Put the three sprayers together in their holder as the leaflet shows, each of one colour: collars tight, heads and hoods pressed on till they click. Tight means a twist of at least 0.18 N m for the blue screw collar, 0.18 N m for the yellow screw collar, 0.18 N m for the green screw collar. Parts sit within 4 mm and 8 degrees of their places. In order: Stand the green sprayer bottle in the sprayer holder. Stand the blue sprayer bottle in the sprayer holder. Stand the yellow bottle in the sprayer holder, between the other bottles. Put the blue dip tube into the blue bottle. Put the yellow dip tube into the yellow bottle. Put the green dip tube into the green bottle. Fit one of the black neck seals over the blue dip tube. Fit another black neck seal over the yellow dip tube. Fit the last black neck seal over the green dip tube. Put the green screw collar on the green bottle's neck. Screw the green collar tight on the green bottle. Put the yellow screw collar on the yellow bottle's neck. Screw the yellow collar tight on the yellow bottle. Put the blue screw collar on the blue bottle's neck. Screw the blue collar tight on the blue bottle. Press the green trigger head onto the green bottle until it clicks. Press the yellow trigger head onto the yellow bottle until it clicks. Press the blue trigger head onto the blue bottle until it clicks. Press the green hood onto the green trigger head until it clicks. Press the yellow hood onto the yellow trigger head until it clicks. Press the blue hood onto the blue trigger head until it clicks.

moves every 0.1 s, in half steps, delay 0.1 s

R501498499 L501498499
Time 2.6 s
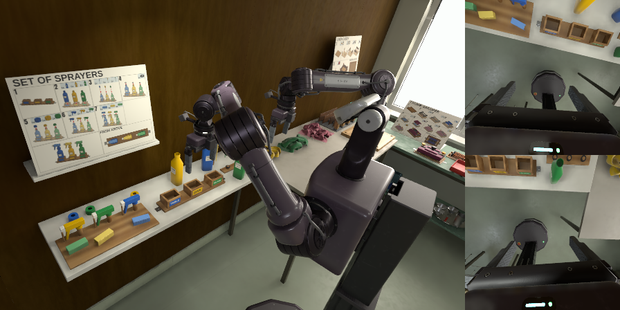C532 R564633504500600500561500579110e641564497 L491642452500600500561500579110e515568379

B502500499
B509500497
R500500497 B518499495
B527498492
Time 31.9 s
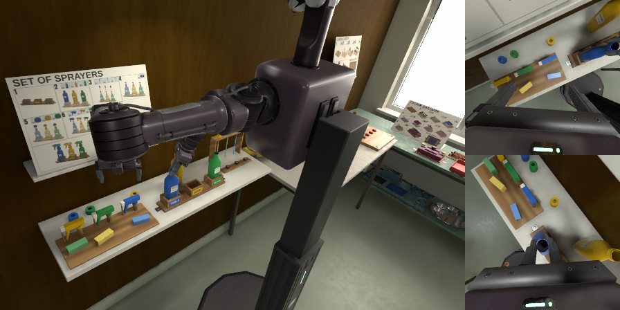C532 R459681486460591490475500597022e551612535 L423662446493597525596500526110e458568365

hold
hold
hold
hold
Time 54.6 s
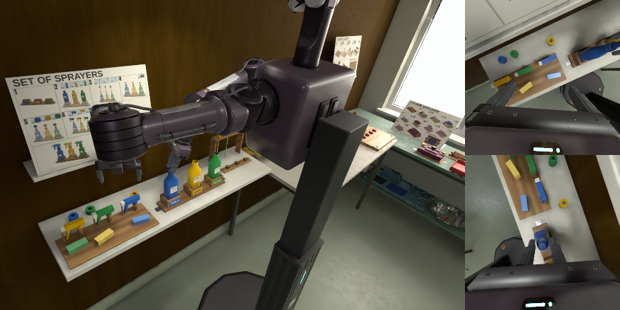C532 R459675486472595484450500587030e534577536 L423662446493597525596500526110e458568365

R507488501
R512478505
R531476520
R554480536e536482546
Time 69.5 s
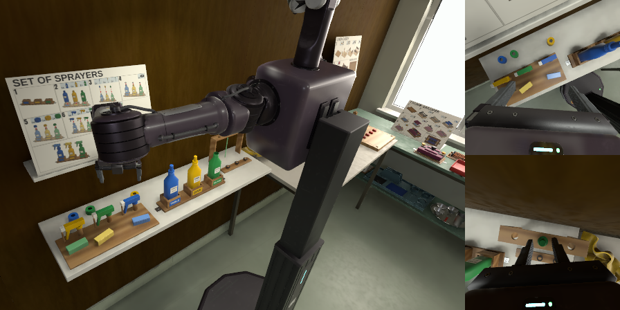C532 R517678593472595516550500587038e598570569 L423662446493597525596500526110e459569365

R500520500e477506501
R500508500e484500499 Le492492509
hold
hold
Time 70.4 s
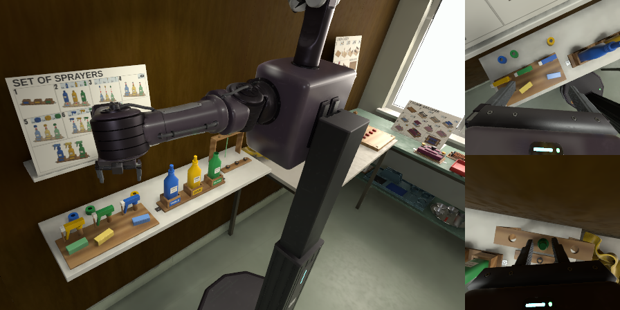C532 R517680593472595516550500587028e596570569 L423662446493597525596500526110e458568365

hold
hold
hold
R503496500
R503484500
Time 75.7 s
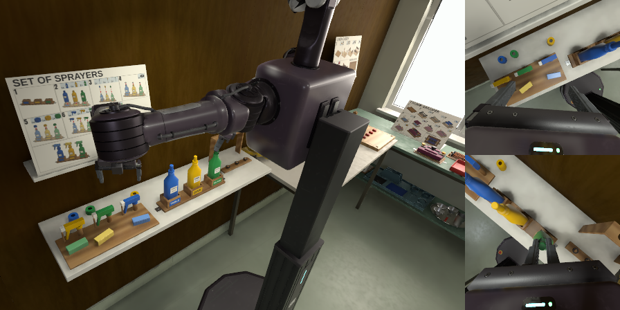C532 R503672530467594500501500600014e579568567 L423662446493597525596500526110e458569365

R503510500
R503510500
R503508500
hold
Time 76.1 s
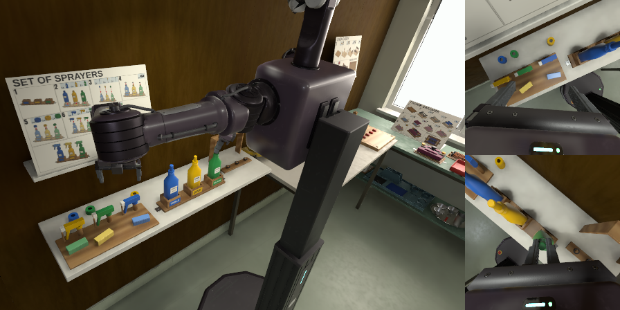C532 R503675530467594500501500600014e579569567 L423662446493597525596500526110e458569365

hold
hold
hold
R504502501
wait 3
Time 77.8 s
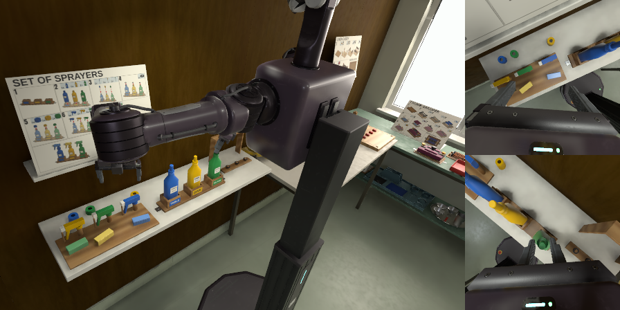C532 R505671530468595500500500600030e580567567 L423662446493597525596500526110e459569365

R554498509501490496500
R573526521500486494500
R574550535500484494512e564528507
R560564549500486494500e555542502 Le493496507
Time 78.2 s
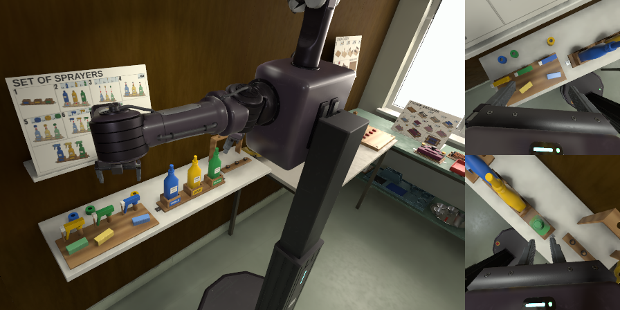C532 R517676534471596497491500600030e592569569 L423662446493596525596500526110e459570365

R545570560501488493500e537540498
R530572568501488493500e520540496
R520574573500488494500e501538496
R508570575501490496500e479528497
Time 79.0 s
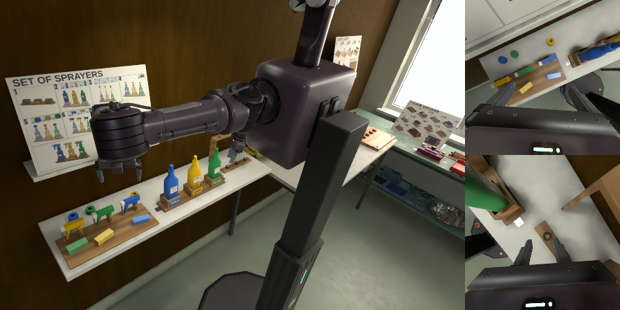C532 R523707563480598494475501597042e591586566 L423662446493597525596500526110e458568365

R499524510
hold
hold
hold
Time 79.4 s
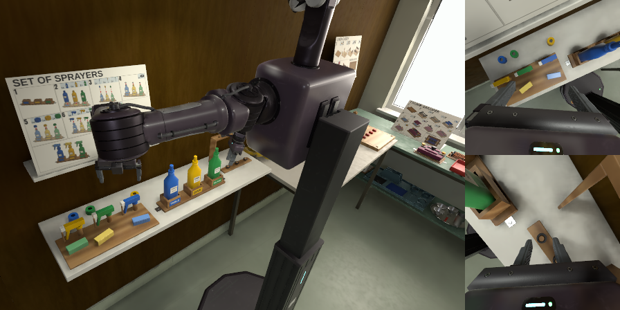C532 R523710564480598494474500597042e589588565 L423662446493596525596500526110e458568365

hold
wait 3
R501498499
hold
hold
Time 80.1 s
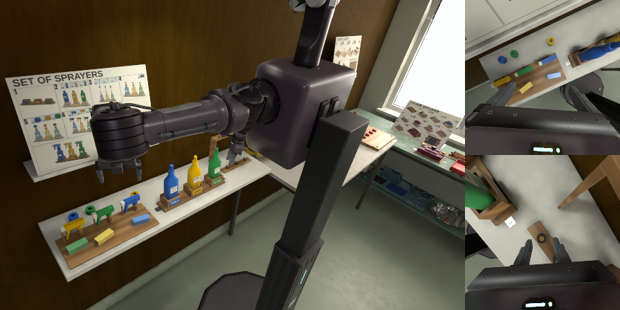C532 R523710564480598494475500597042e589588566 L423662446493597525596500526110e458568365

R501506499500498500500
R500516497
R500526494
R498528496
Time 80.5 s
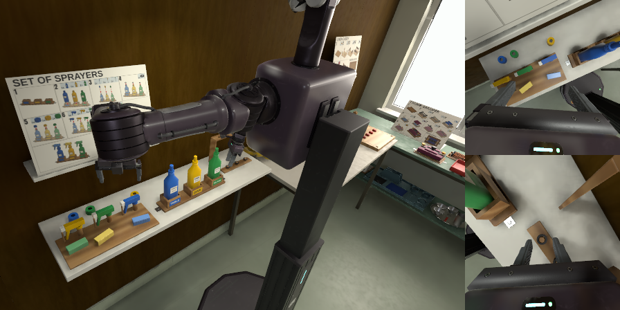C532 R522714564480598494474500596042e587590565 L423662446493597525596500526110e458568365

R501524499
R499518499
R501510499
hold
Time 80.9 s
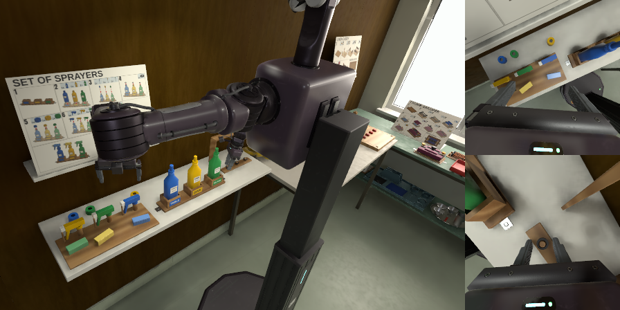C532 R522718563480598494474500596042e585593563 L423662446493597525596500526110e458568365

hold
R503498500500500500477
hold
hold
hold
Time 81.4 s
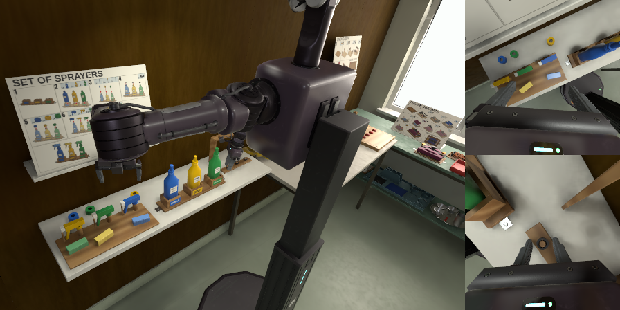C532 R522718564480598494474500596024e585593563 L423662446493597525596500526110e458568365

hold
hold
R503496500
R501482499500500500493
R499464499500500500504
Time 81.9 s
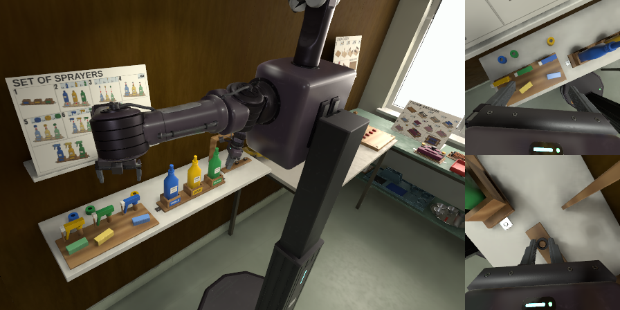C532 R522717563480598494474500596024e586592564 L423662446493597525596500526110e458568365

R483440492500498500500e499468510
R462422482500496500500e488458510
R442418472500496500500e471464506
R432426462500494500500e459470501
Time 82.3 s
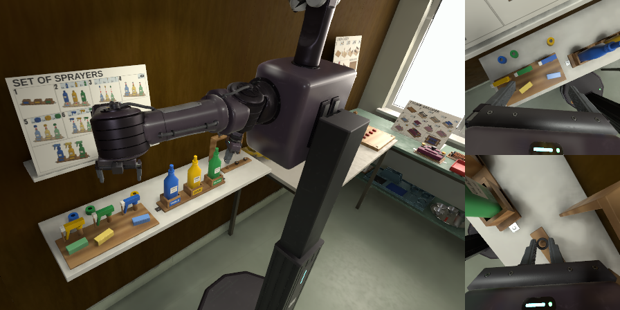C532 R516704561480598494472500596024e585584566 L423662446493597525596500526110e458568365

R424432453500492500500
R424440447500492500500
R424444441500492500500
R425446437500494500500
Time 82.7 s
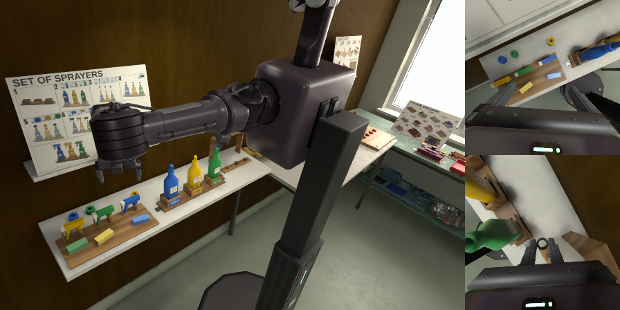C532 R499689550481598493467500594024e573580564 L423662446493597525596500526110e458568365

R427450431500494500500e428484475
R430454428500494500500e425484470
R433456425500494500500e429488465
R437458421500494500500e429492460
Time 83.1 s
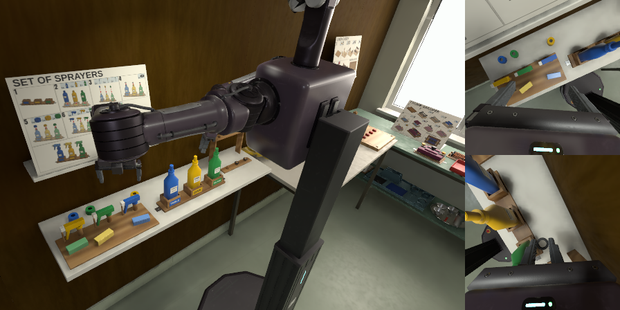C532 R482679535481598492462500593024e558577558 L423662446493597525596500526110e458568365

R438460417499494501500e430492455
R442462415499494501500e430492450
R446464411500494500500
R450468406500492500500
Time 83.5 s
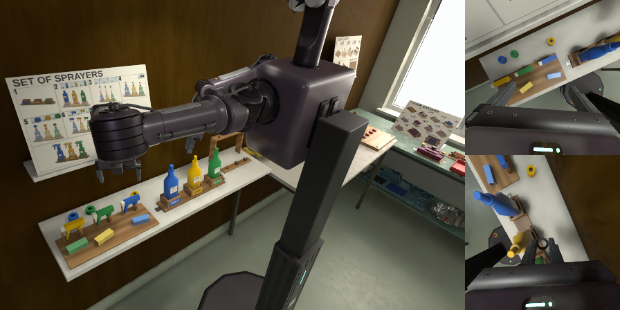C532 R469670517482598491458500591024e544575548 L423662446493597525596500526110e458568365

R454472402501492501500
R458476400501492501500
R464484403499492501500e447498428
R472496409499492501500e453500427
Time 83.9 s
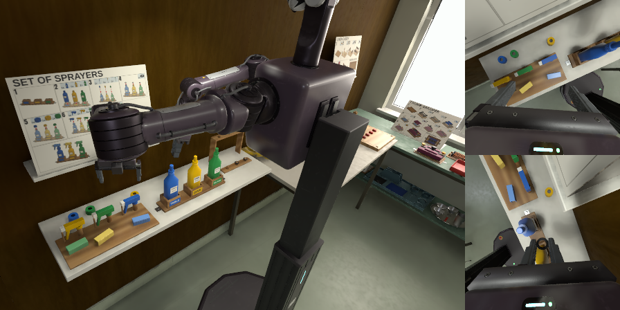C532 R457665492482598490452500588024e532574533 L423662446493597525596500526110e458568365

R484506437
R496512466
R501510487
R504506496500498500500
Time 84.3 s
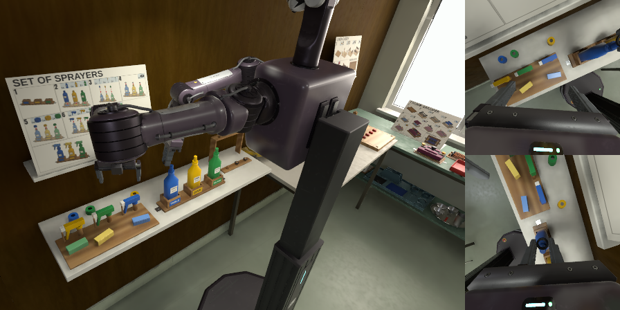C532 R454667483482598490450500587024e528575526 L423662445493596525596500526110e458568366

hold
R503500500
hold
hold
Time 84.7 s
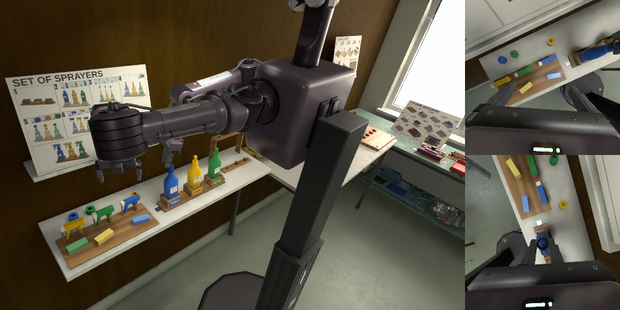C532 R454668483482598490450500586024e528576525 L423662446493597525596500526110e458568365

hold
hold
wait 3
R506498500
hold
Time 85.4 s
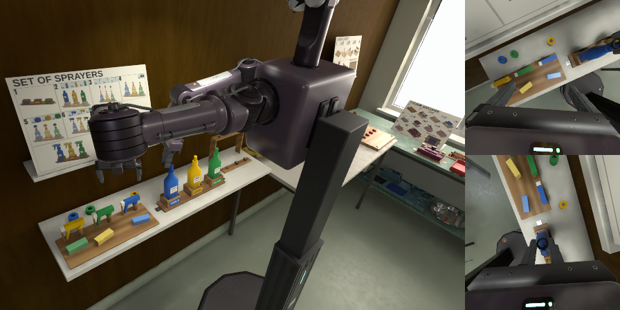C532 R454668483482598490450500586024e528576525 L423662446493597525596500526110e458568365

hold
hold
R510498507491500513500
R517498510484500526500
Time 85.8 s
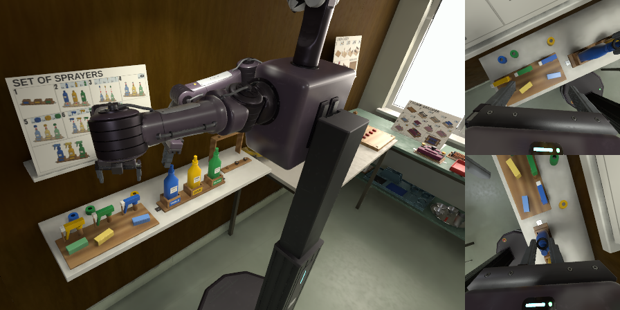C532 R455668483479597487450500586024e530576529 L423662445493596525596500526110e458568365

R525498514482500532500
R528498514480500534500
R525500512479500532500
R519502506482500529500
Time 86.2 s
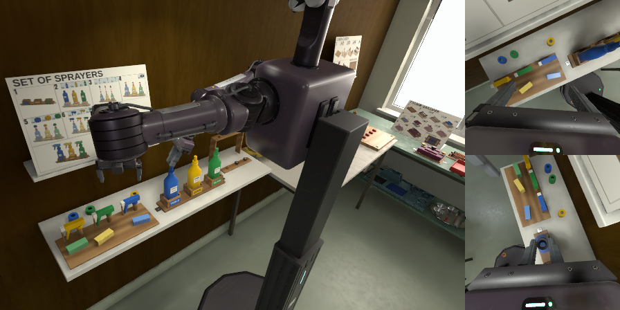C532 R460668486457586474450501586024e546582548 L423662446493597525597500526110e458568365

R509504502490500517500
R504506498
R501508499
hold
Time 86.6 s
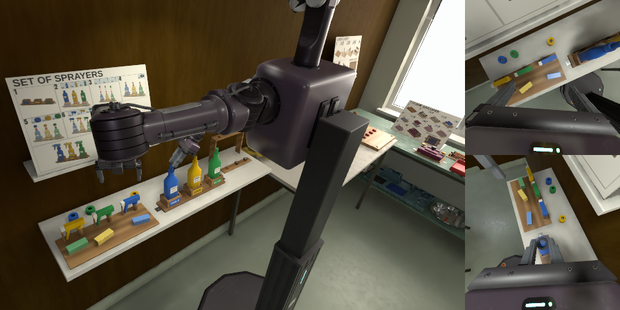C532 R460669486450581470450501586024e551586551 L423662445493596525596500526110e458568365

R499500499e491496495
R496500496501500499500e484496488
R496502496508500488500e466488475
R500504497516500474500
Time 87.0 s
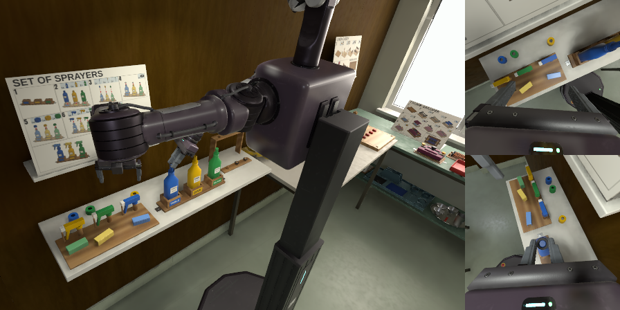C532 R459670486453584472450501586024e547584549 L423662446493597525596500526110e458568365

R504506498520500466500
R506508500520500466500
R507510501520500466500
R509508505518500468500
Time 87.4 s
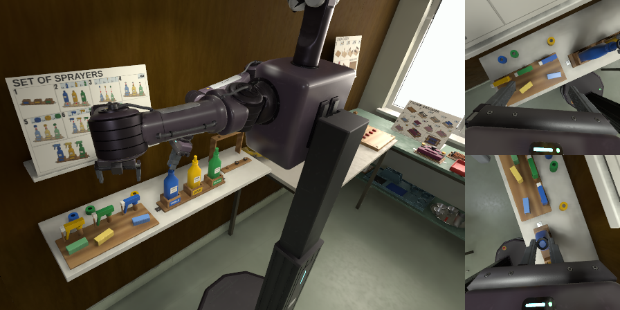C532 R459672486476596485450501586024e534580536 L423662445493597525596500526110e458568365

R509504502512500481500
hold
hold
hold
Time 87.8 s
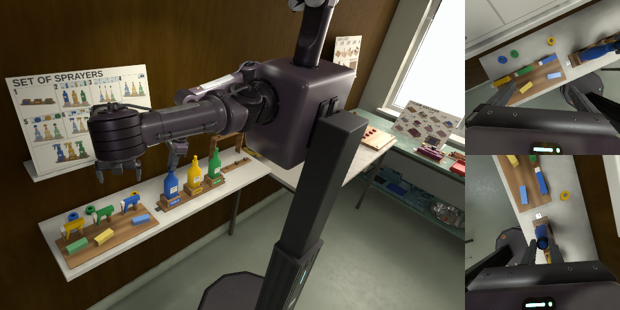C532 R460673486484598490450501586024e530579530 L423662446493597525596500526110e458568366

hold
hold
hold
hold
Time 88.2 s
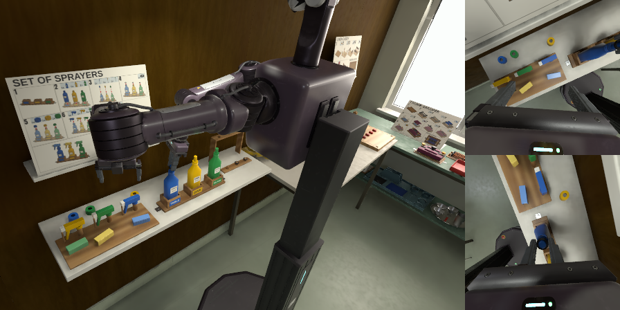C532 R460673486484598490450501586024e530579530 L423662446493597525596500526110e458568365

R504508501
R504514501
R504512501
R503506500500500500516
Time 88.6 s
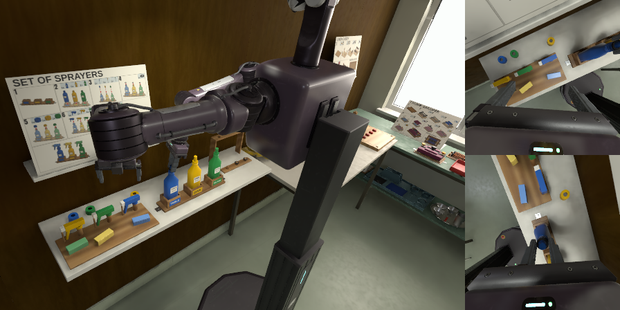C532 R460675486484598490450501586024e530580529 L423662446493597525596500526110e458568365

hold
hold
hold
hold
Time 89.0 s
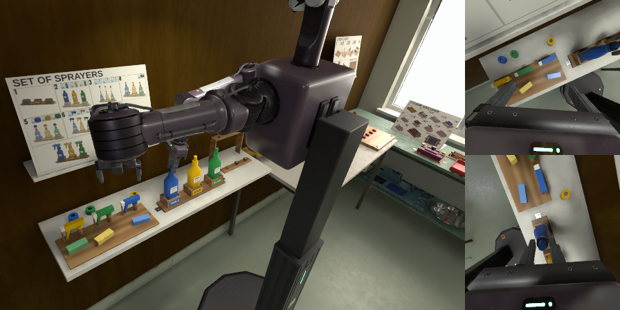C532 R460676486485598490450501586040e530580529 L423662446493597525596500526110e458568365

hold
R504496501
R504484501
R507468504e497478506
R522448520500502500500
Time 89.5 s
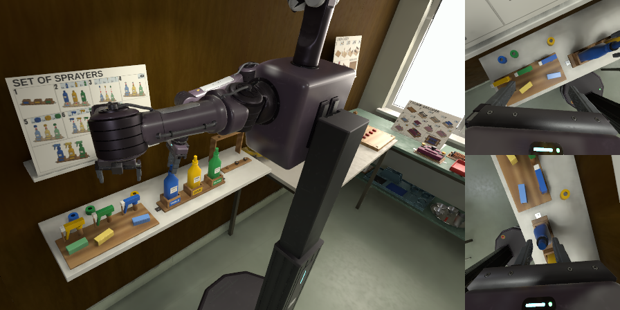C532 R460674486484598490450501586040e531578530 L423662446493597525596500526110e458568365

R542436540500504500500
R557442560499506501500
R566456573500508500503
R569470579500508500500
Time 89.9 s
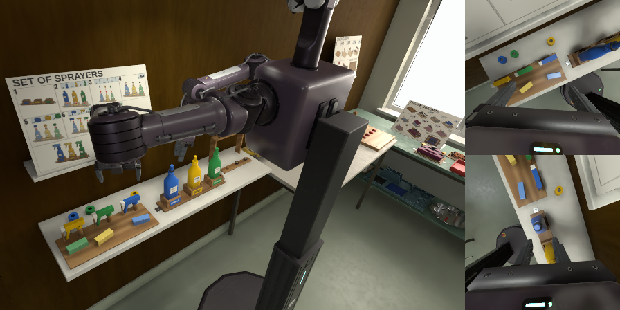C532 R469662496483598491453500588040e541572545 L423662446493596525596500526110e458569365

R570480580500508500500e570482563
R572492579500506500500e573488556
R572500579500506500500e576494550
R572510582499506499500e581496544
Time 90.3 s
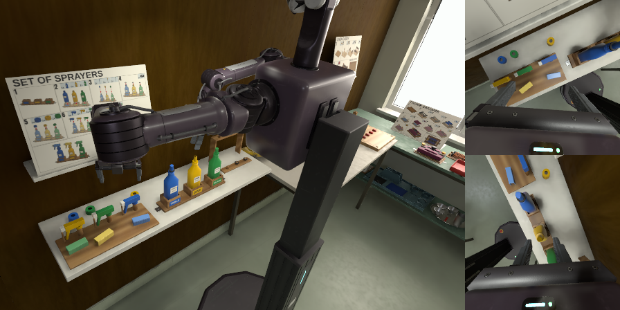C532 R484658514482598492458500591043e558569559 L423662446493596525596500526110e458568365

R573516583499506499500
R570520580500506500500
R570528580500506500500
R567530577500506500500
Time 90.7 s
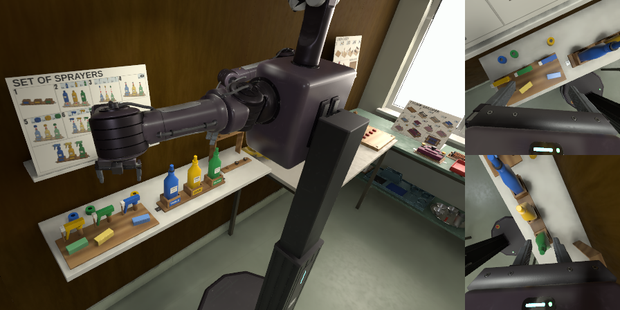C532 R499662532482598492462501593043e578570566 L423662446493597525596500526110e458568365

R567536575500504500500e570506512
R566544573501504501500e568506508
R563548573501506501500
R563552571500506500500
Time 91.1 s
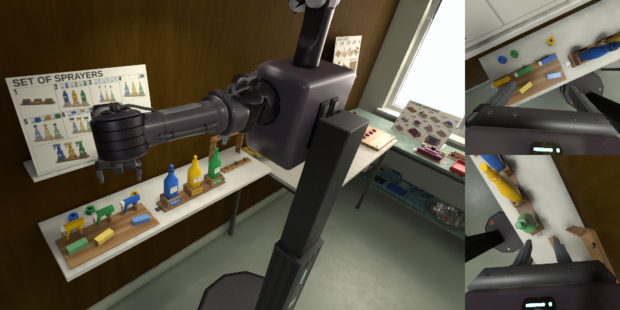C532 R513671549482598493466500594043e593572568 L423662446493596525596500526110e458568365

R560558568499506501500
R558564567499506501500
R555568564500506500500
R551572557501506501500e508520497
